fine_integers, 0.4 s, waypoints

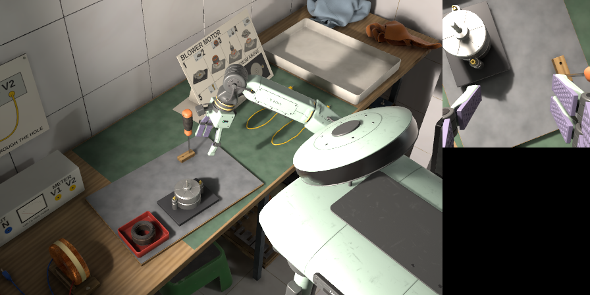R 679 -63 1021, 16 32 -94, 94 -35 4, 77. Base. Camera -247 676 2148, 54 -47 -70, -65 -76 0
67861,-6251,102066,-24017,-16823,-4719,7695,0,0,0

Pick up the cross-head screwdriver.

74278,-12509,103293,-23101,-20301,-1742,6447,-3,0,0
